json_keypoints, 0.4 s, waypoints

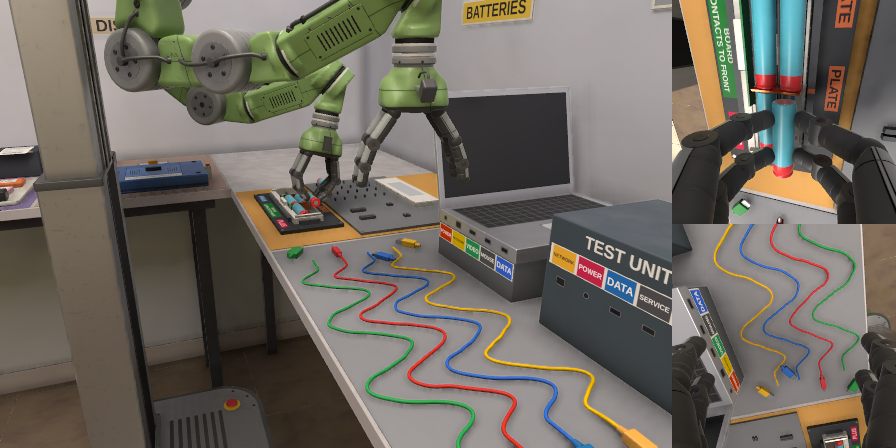R 392 -470 185, 0 0 -100, -98 19 0, 126, tips 18 -74 147, 18 74 147, -18 74 147, -18 -74 147. L 349 -69 51, -24 -6 -97, 97 1 -24, 14, tips 18 15 146, 18 -15 146, -18 -15 146, -18 15 146. Base. Camera 70 -1122 356, 29 90 -33, 95 -31 -1
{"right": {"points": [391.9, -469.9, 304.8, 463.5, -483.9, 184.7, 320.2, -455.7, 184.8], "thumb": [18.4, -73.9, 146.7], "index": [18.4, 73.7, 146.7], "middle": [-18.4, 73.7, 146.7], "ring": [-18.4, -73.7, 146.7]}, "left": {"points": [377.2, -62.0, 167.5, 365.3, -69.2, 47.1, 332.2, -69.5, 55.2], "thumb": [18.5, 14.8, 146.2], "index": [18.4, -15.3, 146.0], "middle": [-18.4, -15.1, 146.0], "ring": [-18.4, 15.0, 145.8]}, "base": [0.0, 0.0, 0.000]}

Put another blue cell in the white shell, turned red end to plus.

{"right": {"points": [391.8, -469.7, 304.9, 463.5, -483.8, 184.9, 320.1, -455.5, 184.9], "index": [18.4, 73.6, 146.7], "middle": [-18.4, 73.6, 146.7], "ring": [-18.4, -73.6, 146.7]}, "left": {"points": [377.5, -62.4, 165.6, 358.6, -69.6, 46.8, 339.1, -69.7, 51.6], "thumb": [18.5, 8.1, 143.0], "index": [18.4, -4.4, 142.0], "middle": [-18.4, -4.2, 142.0], "ring": [-18.4, 4.1, 141.8]}}
